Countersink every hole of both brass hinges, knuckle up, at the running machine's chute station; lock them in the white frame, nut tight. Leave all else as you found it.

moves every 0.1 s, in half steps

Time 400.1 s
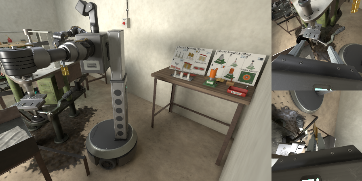C527 R332596565527586457573453451008e340524651 L311587471457563564590536525080e387537384

R504458516520470522500
R503458514520470522500
R503456512520470520500
R503456512518470520500
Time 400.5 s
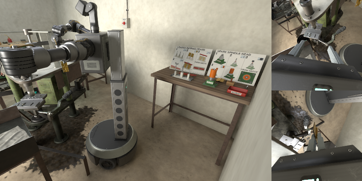C527 R333588568520594474588471463008e341510644 L310586470456563564590536526080e387537383

R503456514520470520500
R501456514520470522500
R501456514520470522500
R501458512518470520500e523436464
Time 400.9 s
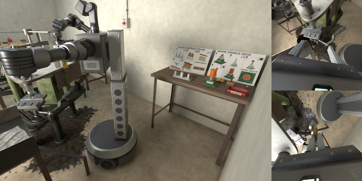C527 R333580570509599490597489480008e344497636 L310586470456563564590536526080e387537383

R501462510516474517500
R501472508511482513500
R501482506507488509500
hold
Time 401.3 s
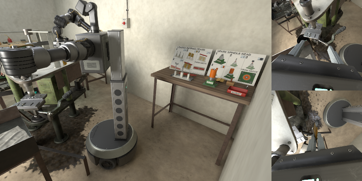C527 R333574572501600499600499493008e347489632 L310586470456563564590536526080e387537384

hold
hold
hold
hold
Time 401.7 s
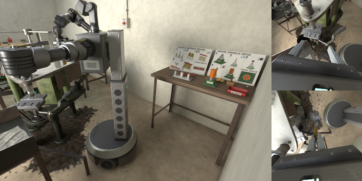C527 R333574572500600499600500494008e347489631 L310586470456563564590536526080e387537384

hold
hold
hold
hold
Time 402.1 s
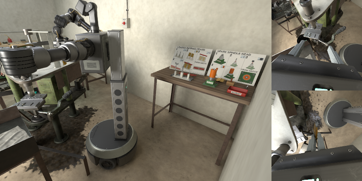C527 R333574572500600499600500494008e347489631 L310586470456563564590536526080e387537383

hold
hold
hold
hold
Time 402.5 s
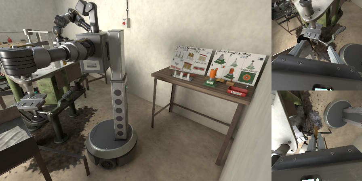C527 R333574572500600499600500494008e347489631 L310586470456563564590536526080e387537383

hold
hold
hold
hold
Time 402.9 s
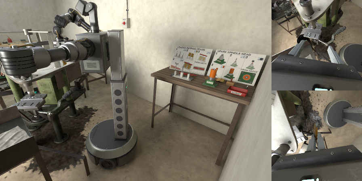C527 R333574572500600499600500494008e347489631 L310586470456563564590536526080e387537383

hold
hold
hold
hold
